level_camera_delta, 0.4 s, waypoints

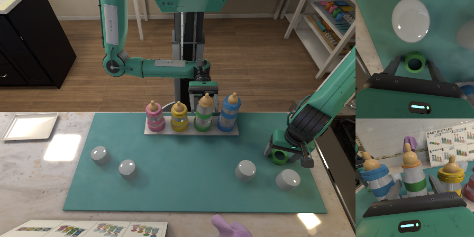R 87 561 463, -2 3 -100, -100 0 2, 76. L 346 644 311, 0 100 0, -96 0 28, 78. Base. Camera 668, -2 80 60, 100 2 0

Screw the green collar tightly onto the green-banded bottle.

R500499488500500500500 L500502500500500500472 B500500500
